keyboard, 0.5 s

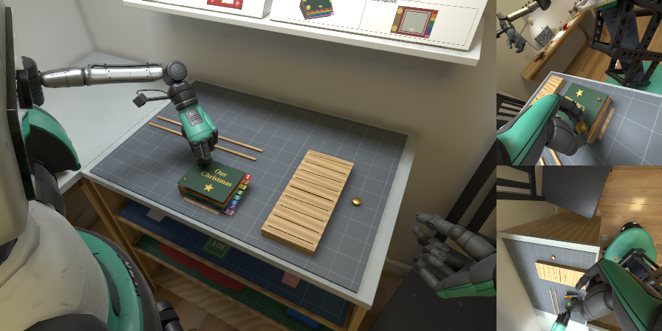R 239 430 280, -43 13 90, 9 99 -10, 6, tips 15 32 124, 15 63 126, 7 44 74, -10 40 66, -21 39 60. L -163 598 625, 1 100 -1, -52 1 86, 15, tips 16 -32 124, 24 -62 125, 6 -63 124, -10 -40 59, -21 -39 54. Base. Camera 667, -4 71 70, 100 6 0

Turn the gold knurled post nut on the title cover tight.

L> d2 e56 x15 thumb 0 4 2 index 1 -2 2 middle 0 -1 1 ring 0 -1 -2 little -1 -2 -2
